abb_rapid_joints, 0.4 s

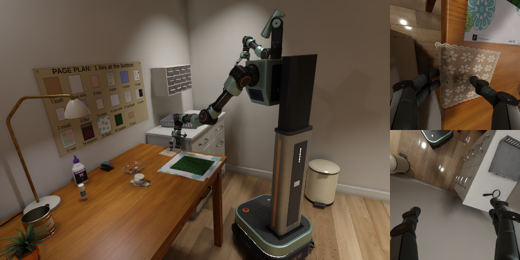R joints 103 6 16 7 -113 -65, 692 -273 518, 10 13 -99, 46 88 16, 126, tips 0 -75 146, 12 74 147, -12 74 147. L joints 28 22 53 -5 -92 -65, 486 529 1, -22 38 -90, -56 71 44, 55, tips 0 37 146, 12 -36 147, -12 -35 147. Torso joints 715. Base. Camera -873 978 640, 86 -40 -33, -44 -89 -6
T_ROB_R: MoveAbsJ [102.9,5.9,16.0,7.1,-113.4,-65.1], vmax, fine, tool0;
T_ROB_R: g_MoveTo 126.1;
T_ROB_R: Set_thumb [0.0,-74.9,145.6];
T_ROB_R: Set_index [11.5,73.6,146.7];
T_ROB_R: Set_middle [-11.5,73.6,146.7];
T_ROB_L: MoveAbsJ [27.9,22.4,53.4,-4.9,-91.6,-64.5], vmax, fine, tool0;
T_ROB_L: g_MoveTo 55.5;
T_ROB_L: Set_thumb [0.0,37.0,145.6];
T_ROB_L: Set_index [11.5,-35.9,146.8];
T_ROB_L: Set_middle [-11.5,-35.3,146.5];
Set_torso [715.1];
Set_base [0.0,0.0,0.0];

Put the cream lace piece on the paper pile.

T_ROB_R: MoveAbsJ [102.8,5.9,16.2,7.1,-113.5,-65.1], vmax, fine, tool0;
T_ROB_L: MoveAbsJ [27.7,22.7,55.2,-4.4,-93.1,-64.7], vmax, fine, tool0;
T_ROB_L: g_MoveTo 30.9;
T_ROB_L: Set_thumb [0.0,23.8,145.6];
T_ROB_L: Set_index [11.5,-22.9,146.9];
T_ROB_L: Set_middle [-11.5,-22.3,146.6];
Set_base [-0.1,-0.2,0.0];
